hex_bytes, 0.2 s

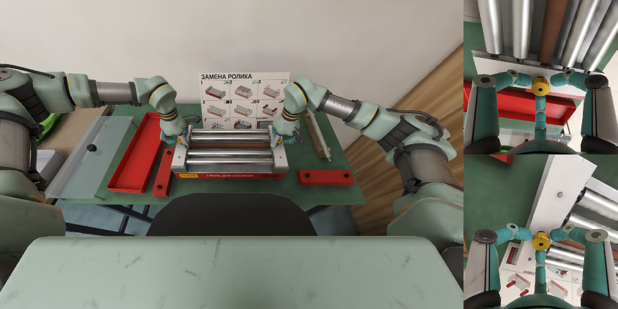R 198 523 395, 0 100 0, -99 0 16, 34, tips 0 -25 133, 21 12 132, -22 12 133. L -212 523 396, 0 100 0, 65 0 -76, 34, tips 0 25 132, 21 -12 133, -21 -13 133. Base. Head 0 57. Camera 658, 0 84 54, 100 0 0

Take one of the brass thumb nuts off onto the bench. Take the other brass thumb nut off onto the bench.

8067FD7FF81B7F6DAAD5980084E7FF7D67E68028407E77FF7FF8048097FC803DA7D448007BE8097D08198008368297FE800800800800800
